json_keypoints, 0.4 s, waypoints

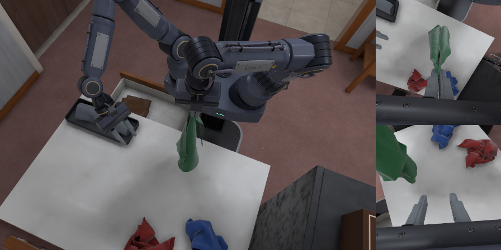R 478 -215 1060, 23 59 -77, 93 -37 0, 40. L 418 4 1288, 0 0 -100, -29 96 0, 2. Base. Camera 800 98 1940, -45 -13 -88, -36 93 5
{"right": {"points": [450.5, -285.4, 1153.4, 450.4, -203.8, 1060.6, 505.8, -225.7, 1060.3]}, "left": {"points": [418.0, 3.5, 1407.6, 415.3, 14.3, 1287.6, 421.6, -6.7, 1287.6]}, "base": [0.0, 0.0, 0.000]}

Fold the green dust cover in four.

{"right": {"points": [469.8, -300.2, 1128.2, 450.7, -206.3, 1050.1, 509.4, -216.0, 1046.8]}, "left": {"points": [410.2, -9.6, 1404.5, 410.5, 1.0, 1284.6, 410.7, -19.3, 1284.5]}, "base": [-0.1, 0.0, 0.000]}
